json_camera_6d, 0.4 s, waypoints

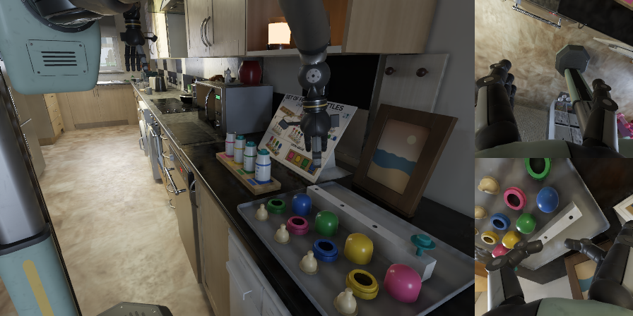R 219 15 683, 13 94 31, 27 -33 90, 31, tips 0 -26 128, 23 103 129, 0 23 130, -23 101 130. L -411 -376 1036, 0 93 37, 63 29 -72, 126, tips 0 76 145, 23 -74 147, 0 -74 147, -23 -74 147. Base. Camera 1331, 0 -93 -37
{"right": {"position": [0.219, 0.015, 0.683], "rotation": [-0.954, 0.036, 0.298, 0.270, -0.333, 0.903], "gripper": 0.031, "thumb": [0.000, -0.026, 0.128], "index": [0.023, 0.103, 0.129], "middle": [0.000, 0.023, 0.130], "ring": [-0.023, 0.101, 0.130]}, "left": {"position": [-0.411, -0.376, 1.036], "rotation": [0.773, -0.238, 0.588, 0.634, 0.289, -0.717], "gripper": 0.126, "thumb": [0.000, 0.076, 0.145], "index": [0.023, -0.074, 0.147], "middle": [0.000, -0.074, 0.147], "ring": [-0.023, -0.074, 0.147]}, "base": [0.000, 0.000, 0.000]}

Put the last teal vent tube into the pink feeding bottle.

{"right": {"position": [0.301, 0.071, 0.571], "rotation": [-0.953, 0.039, 0.300, 0.268, -0.346, 0.899], "gripper": 0.032, "thumb": [0.000, -0.026, 0.128], "index": [0.023, 0.102, 0.129], "middle": [0.000, 0.023, 0.130], "ring": [-0.023, 0.103, 0.129]}, "left": {"position": [-0.410, -0.376, 1.036], "rotation": [0.773, -0.237, 0.588, 0.634, 0.288, -0.717], "gripper": 0.126, "thumb": [0.000, 0.076, 0.145], "index": [0.023, -0.074, 0.147], "middle": [0.000, -0.074, 0.147], "ring": [-0.023, -0.074, 0.147]}, "base": [0.000, 0.000, 0.000]}
